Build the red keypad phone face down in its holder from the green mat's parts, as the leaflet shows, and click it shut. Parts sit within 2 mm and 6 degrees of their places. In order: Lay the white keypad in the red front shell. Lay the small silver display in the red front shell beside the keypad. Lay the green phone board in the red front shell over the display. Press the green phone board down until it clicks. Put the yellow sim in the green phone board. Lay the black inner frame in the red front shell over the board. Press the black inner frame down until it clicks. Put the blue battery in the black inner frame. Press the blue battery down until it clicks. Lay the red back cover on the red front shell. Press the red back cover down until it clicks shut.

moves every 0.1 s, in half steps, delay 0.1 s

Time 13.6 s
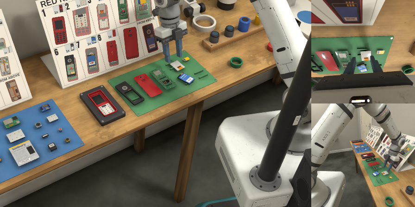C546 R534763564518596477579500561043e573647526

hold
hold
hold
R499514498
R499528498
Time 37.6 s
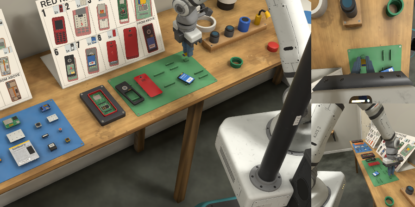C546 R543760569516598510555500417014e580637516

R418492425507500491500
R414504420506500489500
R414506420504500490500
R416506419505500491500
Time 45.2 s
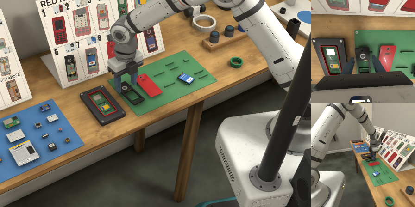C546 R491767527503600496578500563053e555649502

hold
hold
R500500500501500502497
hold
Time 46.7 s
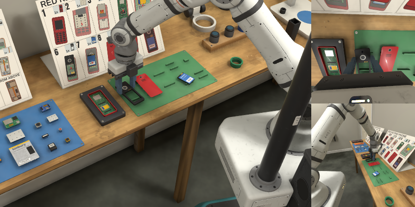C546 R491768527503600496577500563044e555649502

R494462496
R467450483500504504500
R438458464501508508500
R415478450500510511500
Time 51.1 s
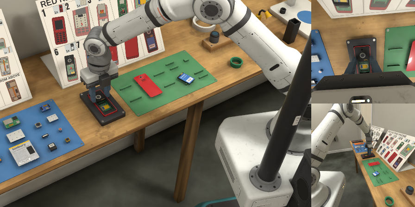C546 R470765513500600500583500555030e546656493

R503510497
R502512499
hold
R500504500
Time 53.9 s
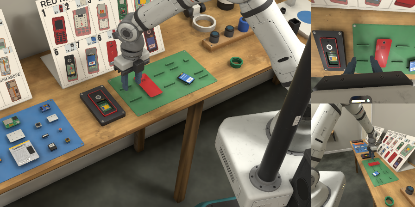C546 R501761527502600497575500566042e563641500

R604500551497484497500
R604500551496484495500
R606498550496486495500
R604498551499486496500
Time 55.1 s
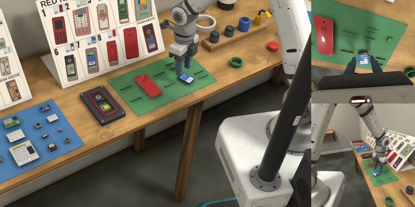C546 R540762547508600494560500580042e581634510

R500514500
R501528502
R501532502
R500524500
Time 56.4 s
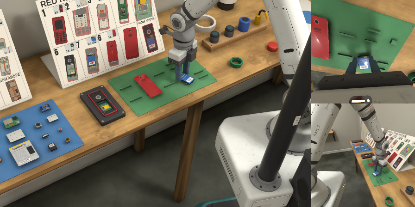C546 R540768547508599494560500580036e578637512

hold
R500500500500500500497
hold
R500500500500500500497
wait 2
R500482500
R497464497
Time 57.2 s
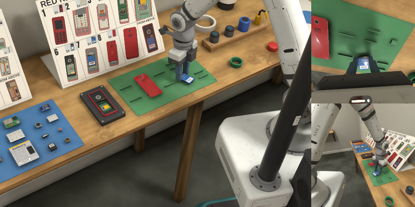C546 R540768547508599494560500580033e579636512

R475450486501504502500
R450450472501508502500
R424468459501510504500
R410488452501512504500
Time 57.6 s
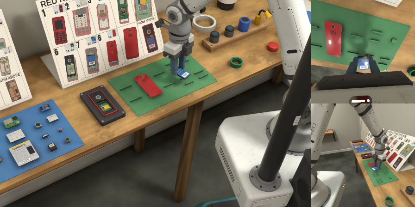C546 R531758542506600494564501577033e579634506

R404502448500514504500
R402504449500514504500
R404504448500514506500
R404504448500514506500
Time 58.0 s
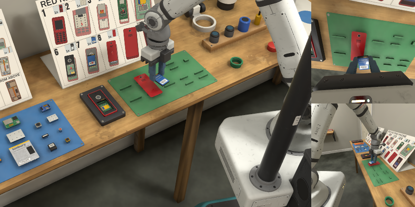C546 R512759531503600494571502570033e570637502

R404504448500514506500
R402502449500512506500
R402504449500512504500
R404504448500514504500
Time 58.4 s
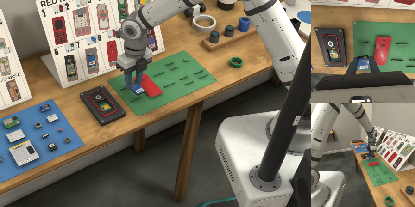C546 R492760521499600494577504564033e560643498

R405504450500514506500
R409502450500512506500
R429510462500510504500
R454516475500506504500
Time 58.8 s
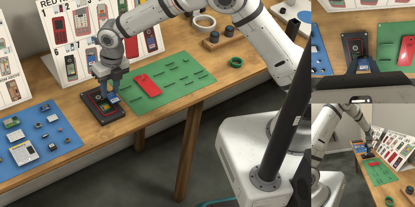C546 R475761511495600495582507557033e551650494

R479512491
R492502497
hold
hold
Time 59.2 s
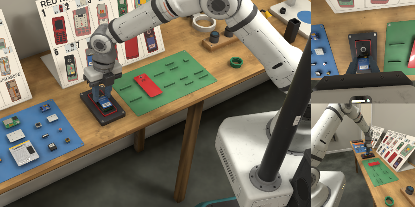C546 R472762509494600495583508556033e550651493

hold
R502508499
R502514499
R502516499
R500510500
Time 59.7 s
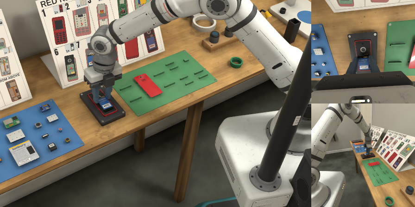C546 R472764509494600495583508556033e549652493

R501506502
hold
R503500501
R503500501502502499500
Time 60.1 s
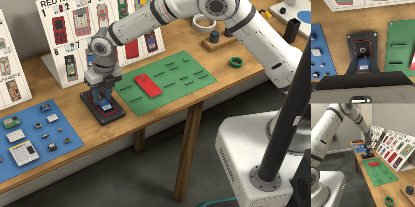C546 R472765510494600495583508556033e549652494

R502500499505502496500
R501500497507500491500
R501502497507500491500
R502500499506500493500
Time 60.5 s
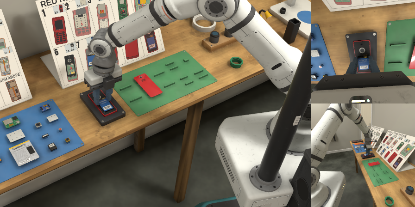C546 R472765509498600498583503556033e547654492

R502500499
R501500497
R501502497
R501504497
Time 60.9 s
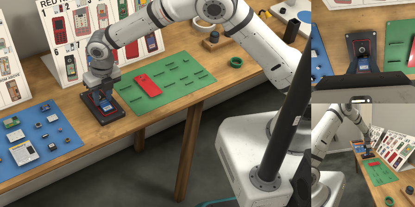C546 R473766509500600500583500555033e547654492

hold
R501502497499500498500
hold
hold
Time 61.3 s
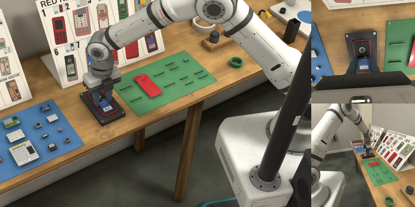C546 R473766509500600500583500555033e547654492

R502500499500500500507
hold
hold
hold
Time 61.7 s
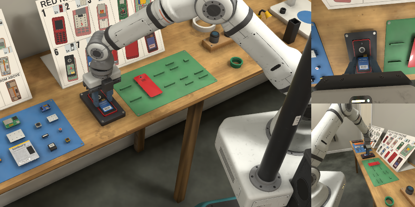C546 R473766509500600500583500555040e547654492

hold
R501496497
R504494494500500500470
R504494490
R506496489
R506498489
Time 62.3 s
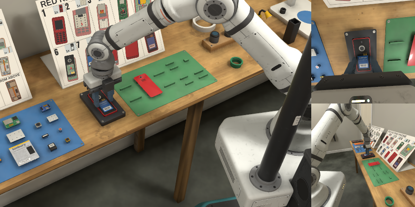C546 R473765508500600500583500555034e548653491

R509500490
R506506493
R503512497
hold
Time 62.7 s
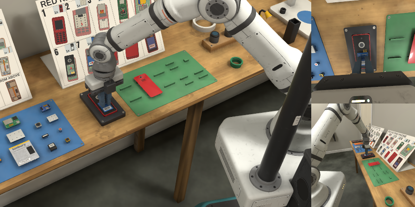C546 R475766506500600500583500555010e548653490

R500504500
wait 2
R500514500
R500524500
R500534500
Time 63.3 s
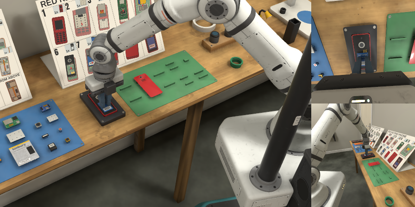C546 R475767506500600500583500555010e547653490

R500540500
R500542500
R500540500
R500532500
R500522500
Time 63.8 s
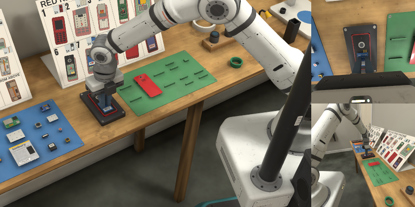C546 R475767506499600500583500555010e547653490

R500512500
R500504500
hold
hold
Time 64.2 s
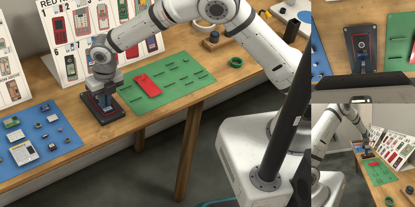C546 R475767506500600500583500555010e548653490

R501484502
R507468506500500500540
R533466528500500500540
R562482548500500500540
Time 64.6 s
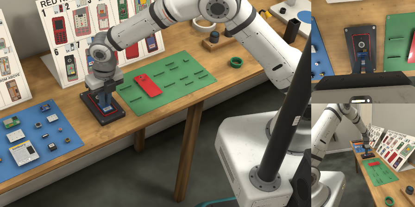C546 R476763507500600500583500555014e551650491

R577494564500500500539
R580498565
R582500564
R582500564
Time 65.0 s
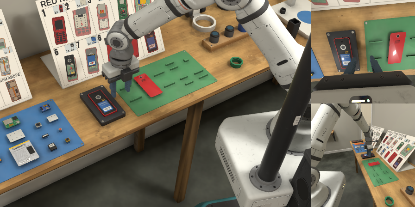C546 R491762519500600500583500555050e560643497

R579500563
R576500560
R560508547499500498500
R539512532
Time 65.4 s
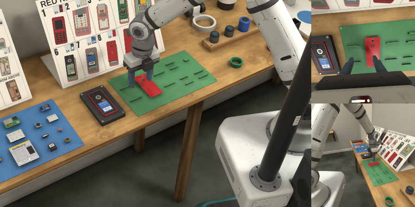C546 R506762532500600500583500555058e567639502

R517512515
R506506504
hold
hold
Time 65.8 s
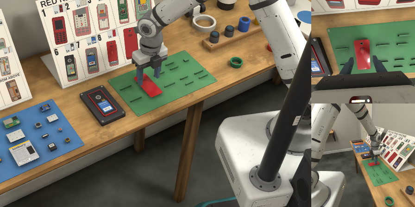C546 R510764535500600500583500555058e568639503

hold
R498514501
R497528499
R497532499
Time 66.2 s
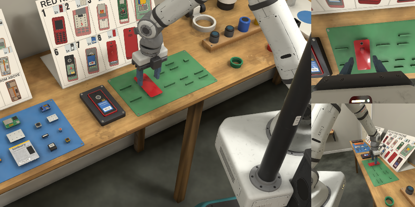C546 R510766535501600500583500555058e566641504

R500524500
hold
R500504500
hold
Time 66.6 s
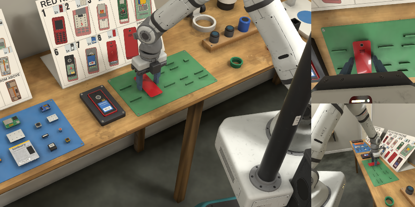C546 R509769534501600500583500555058e564642505

R500500500501500502497
hold
hold
R500500500500500500497
hold
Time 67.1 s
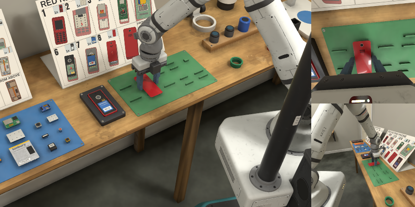C546 R510769535500600500583500555052e565642505

R500500500500500500497
hold
R500500500500500500497
hold
R500498500500500500497
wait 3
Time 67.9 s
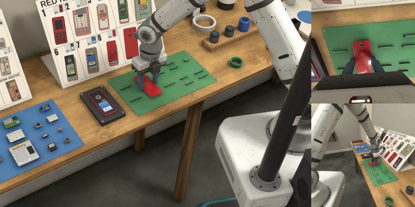C546 R509769535500600500583500555049e565642505

R500482500
R497462497
R478446483
R454448467
R429468451
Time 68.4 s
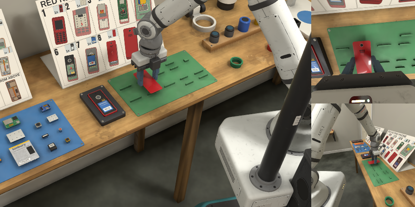C546 R507762533500600500583500555049e567639501

R416494441
R408510438
R406510436
R408508438
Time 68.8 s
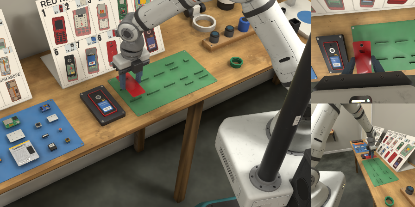C546 R490760521500600500583500555049e557645496

R413510440
R431516452
R455520468
R479514485
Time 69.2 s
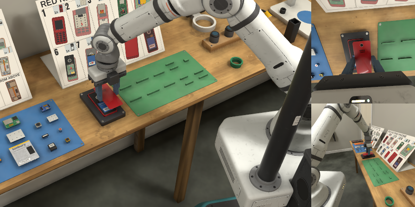C546 R474763510500600500583500555049e548652492

hold
hold
hold
hold
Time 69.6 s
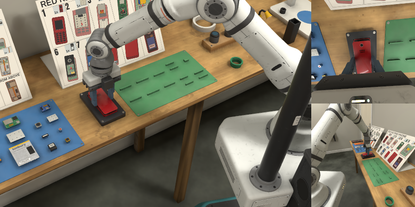C546 R473764508500600500583500555049e548653491

R498506505
R497512508
R497514508
R499510503
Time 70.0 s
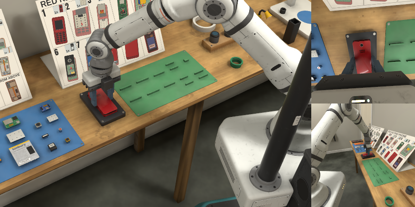C546 R472766510500600500583500555049e547654492

R500506500
hold
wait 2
R500500500500500500507
hold
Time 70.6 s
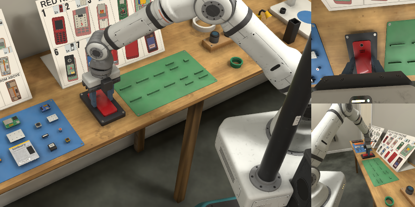C546 R472767510500600500583500555049e546655492

hold
hold
R500496500
R500488500
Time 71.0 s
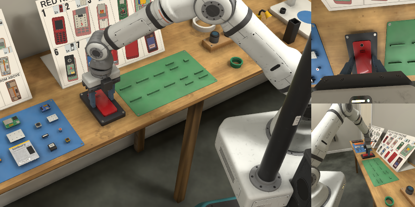C546 R472766510500600500583500555056e546655492

R500486500500500500468
hold
hold
hold
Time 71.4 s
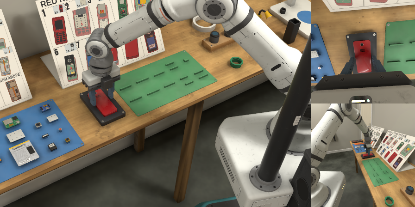C546 R472765510500600500583500555044e547654492

hold
hold
hold
hold
